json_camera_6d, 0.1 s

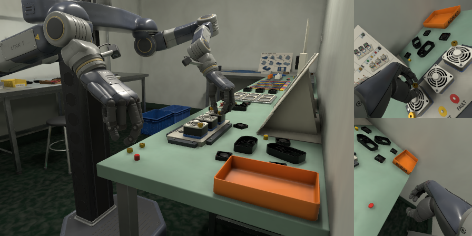R -113 37 511, 0 96 26, 88 13 -46, 23, tips 15 28 125, 23 66 126, 6 66 125, -10 40 66, -21 39 59. L 152 -28 875, 0 97 26, -73 -18 66, 16, tips 15 -31 124, 24 -62 125, 6 -63 125, -10 -40 66, -22 -39 60. Base. Camera 267, 0 -97 -26
{"right": {"position": [-0.113, 0.037, 0.511], "rotation": [0.474, -0.229, 0.850, 0.880, 0.129, -0.456], "gripper": 0.023, "thumb": [0.015, 0.028, 0.125], "index": [0.023, 0.066, 0.126], "middle": [0.006, 0.066, 0.125], "ring": [-0.010, 0.040, 0.066], "little": [-0.021, 0.039, 0.059]}, "left": {"position": [0.152, -0.028, 0.875], "rotation": [-0.684, 0.185, -0.706, -0.730, -0.180, 0.660], "gripper": 0.016, "thumb": [0.015, -0.031, 0.124], "index": [0.024, -0.062, 0.125], "middle": [0.006, -0.063, 0.125], "ring": [-0.010, -0.040, 0.066], "little": [-0.022, -0.039, 0.060]}, "base": [0.000, 0.000, 0.000]}

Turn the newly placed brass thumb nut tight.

{"right": {"position": [-0.113, 0.037, 0.511], "rotation": [0.474, -0.229, 0.850, 0.880, 0.129, -0.456], "gripper": 0.023, "thumb": [0.014, 0.028, 0.124], "index": [0.023, 0.066, 0.126], "middle": [0.006, 0.065, 0.125], "ring": [-0.010, 0.040, 0.066], "little": [-0.021, 0.039, 0.059]}, "left": {"position": [0.152, -0.028, 0.873], "rotation": [-0.309, 0.245, -0.919, -0.951, -0.085, 0.298], "gripper": 0.016, "thumb": [0.014, -0.032, 0.124], "index": [0.024, -0.062, 0.125], "middle": [0.006, -0.062, 0.125], "ring": [-0.010, -0.040, 0.066], "little": [-0.021, -0.039, 0.059]}, "base": [0.000, 0.000, 0.000]}
